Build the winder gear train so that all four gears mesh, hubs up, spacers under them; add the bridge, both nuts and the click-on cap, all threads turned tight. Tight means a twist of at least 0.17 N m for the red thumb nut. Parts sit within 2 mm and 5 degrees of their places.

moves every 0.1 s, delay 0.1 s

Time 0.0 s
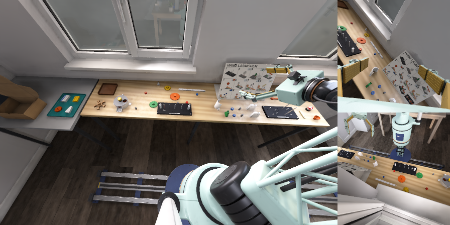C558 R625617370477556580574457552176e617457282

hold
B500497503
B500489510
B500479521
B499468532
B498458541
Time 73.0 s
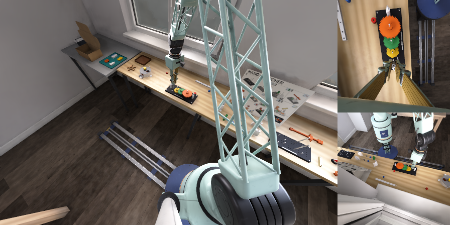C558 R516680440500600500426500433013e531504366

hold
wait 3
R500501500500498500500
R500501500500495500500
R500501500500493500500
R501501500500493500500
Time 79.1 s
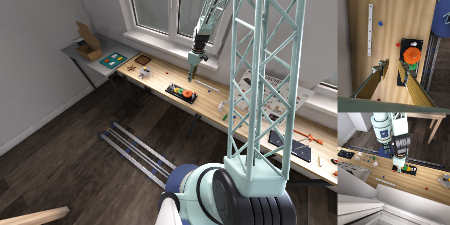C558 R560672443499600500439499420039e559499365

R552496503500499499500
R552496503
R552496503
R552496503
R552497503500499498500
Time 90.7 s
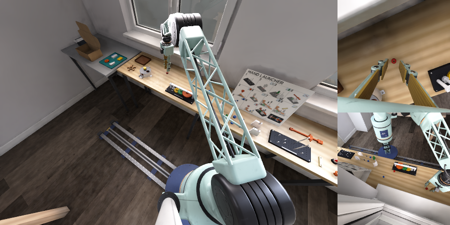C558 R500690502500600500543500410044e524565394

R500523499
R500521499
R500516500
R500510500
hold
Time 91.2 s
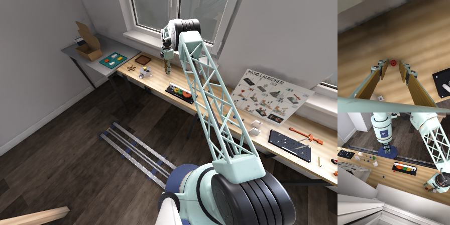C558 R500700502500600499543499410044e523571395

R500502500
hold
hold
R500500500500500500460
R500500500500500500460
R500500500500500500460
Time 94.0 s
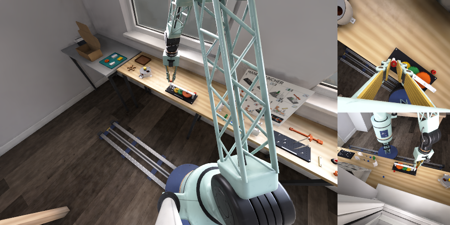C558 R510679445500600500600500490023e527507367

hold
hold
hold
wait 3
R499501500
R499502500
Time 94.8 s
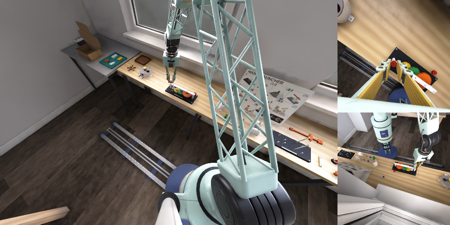C558 R509680445500600499600500491023e527508368

R499502500501500500500
R500502500
R500503500
R500504500
R500503500
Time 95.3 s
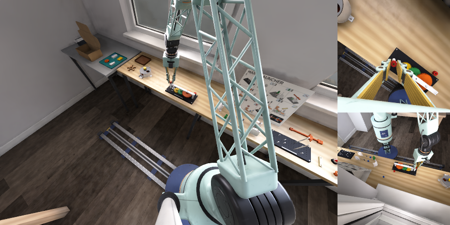C558 R509681445500600500600500491023e527508368

R500503500
hold
R500504500
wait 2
R500503500500517500500
R500503500500534500500
R500503500500541500500
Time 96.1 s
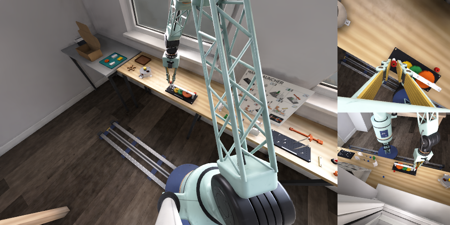C558 R509682445500600500595500467023e527509369

R500503500500541500500
R500501501500541500500
R500501501500541500500
R500501500500540500500
R500501500500540500500
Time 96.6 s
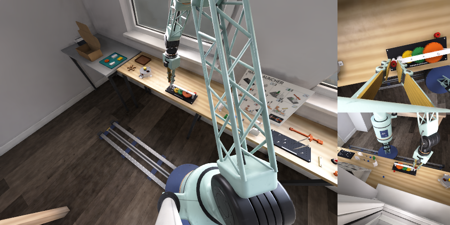C558 R509682445500600500546500411023e527509369

R500501500500541500500
R500501500500541500500
R500501500500541500500
R500501500500540500500
R500501500500540500500
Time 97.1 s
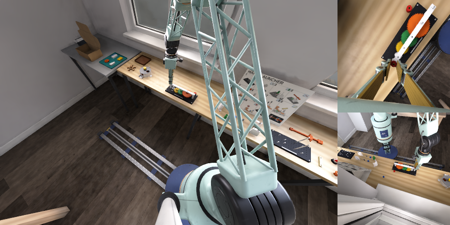C558 R509682445500600500472500404023e527509369

R500501500500541500500
R500501500500541500500
R500501500500541500500
R500501500500540500500
R500501500500540500500
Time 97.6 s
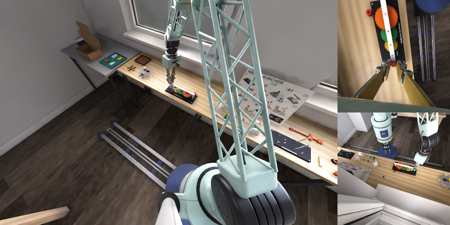C558 R509682445500600500413500450023e527509369

R500501500500541500500
R500501500500541500500
R500501500500541500500
R500501500500540500500
R500501500500540499500
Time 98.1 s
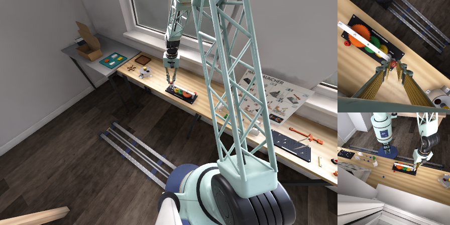C558 R509682445499600500403499524023e527509369

R500501500500540499500
R499501500500541500500
R499501500500541501500
R499501500500540500500
R500501500500540500500
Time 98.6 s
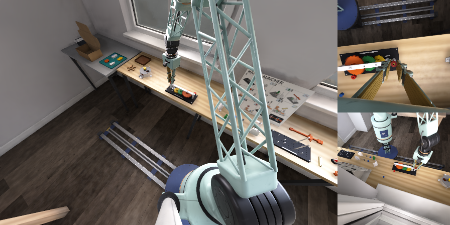C558 R509682445500600500446500584023e527509369

R499501500500540500500
R499501500500541501500
R499501500500541501500
R499501500500541501500
R499501500500540500500
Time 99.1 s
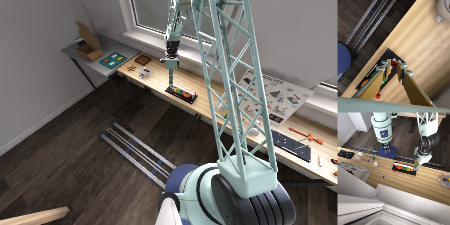C558 R509682445500600500519500598023e527509369

R499501500500540500500
R499501500500541500500
R499501500500541500500
R499501500500540500500
R499501500500535501500
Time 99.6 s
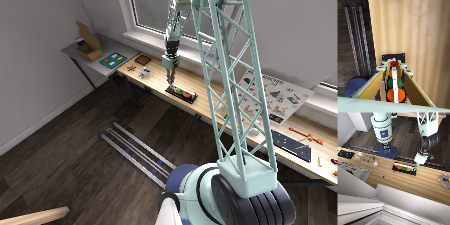C558 R509682445501600500581500558023e527509369

R499501500501520501500
R499501500500506500500
hold
R499501500500500500500
hold
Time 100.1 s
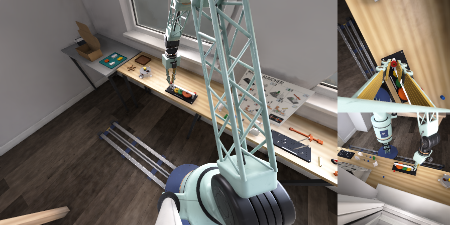C558 R509682445500600500591500542023e527509369

hold
R500500500
R500500500500500500500
hold
hold
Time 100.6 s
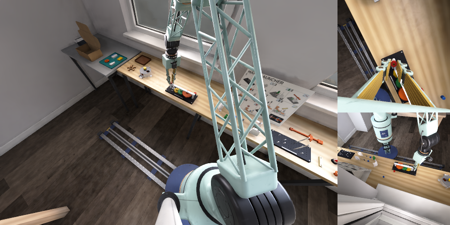C558 R510682445500600500591500542023e527509369

R500500500500500500510
R500500500500500500509
hold
hold
R500500500500497500500
R499500500500484500500
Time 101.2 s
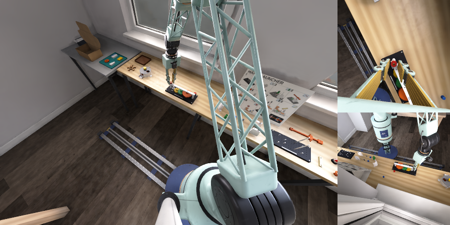C558 R510682445500600500591500542032e527509369

R499500500500471500500
R499501501500465500500
R500501501500462500500
R500500500500461500500
R500499500500460500500
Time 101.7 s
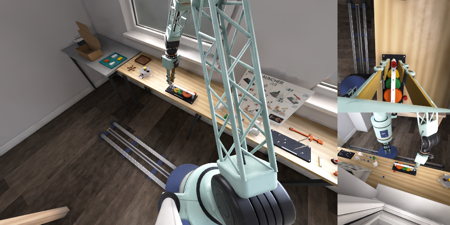C558 R509683445500600500553500585032e527509369

R500500500500460500500
R500500500500459500500
R500500500500459500500
R500500500500459500500
R500500500500460500500
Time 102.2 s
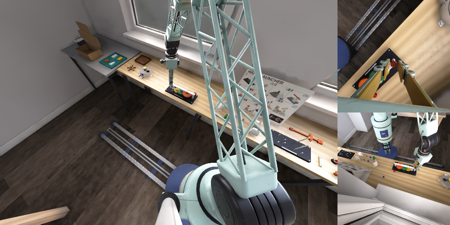C558 R509682445500600500480500598032e527509369

R500500500500460500500
R500500500500459500500
R500500500500459500500
R500500500500460500500
R500500500500460500500
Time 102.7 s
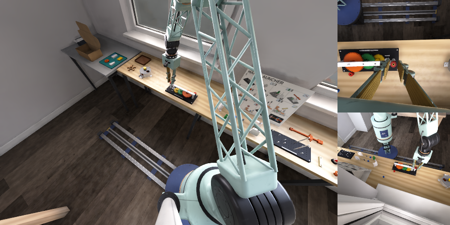C558 R509682445500600500418500557032e527509369

R500500500500459500500
R500500500500459500500
R500500500500459500500
R500500500500460500500
R500500500500460500500
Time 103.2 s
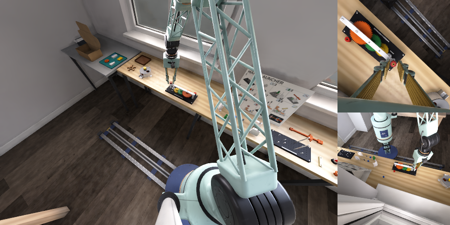C558 R509683445500600500401500485032e527509369

R500500500500459500500
R500500500500459500500
R500500500500459500500
R500500500500460500500
R500500500500460500500
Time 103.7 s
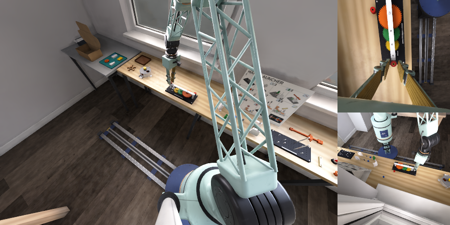C558 R509683445500600500439500421032e527509369

R500500500500459500500
R500500500500459500500
R500500500500459500500
R500500500501460500500
R500500500501460500500
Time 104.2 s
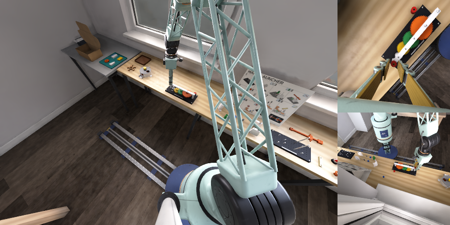C558 R509682445500600500510500401032e527509369

R500500500500459500500
R500500500500459500500
R500500500500460500500
R500500500500460500500
R500500500500459500500
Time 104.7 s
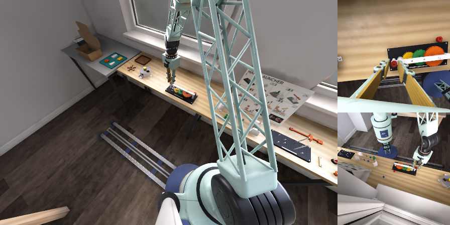C558 R509682445500600500576500435032e527509369

R500500500500459500500
R500499500500461500485
R500500500500473500500
R500500500500489500500
hold
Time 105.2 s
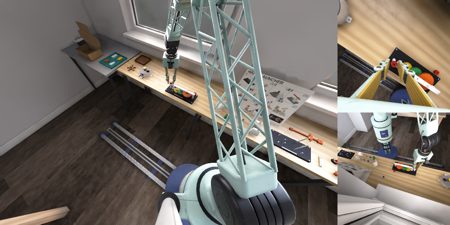C558 R509682445500600500600500492025e527509369

hold
hold
R499500500500502500500
R499500500500514500500
R499500500500530500500
R499500500500539500500
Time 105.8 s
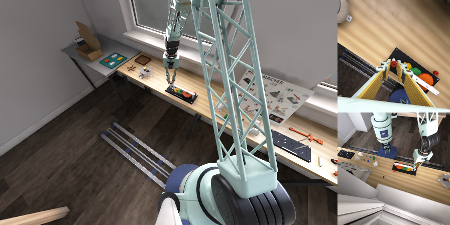C558 R509682445500600500598500479023e527509369

R499500500500542500500
R499500500500542500500
R499500500500542500500
R499500500500541500500
R499500500500541500500
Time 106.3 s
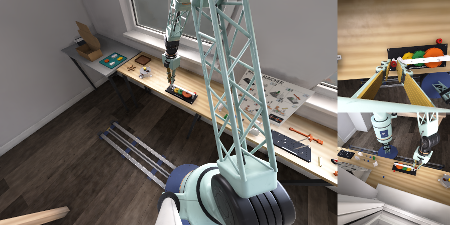C558 R509683445501600500556500417023e527509369

R499500500500542501500
R499500500500542501500
R499500500500542500500
R499500500500541500500
R499500500500541500500
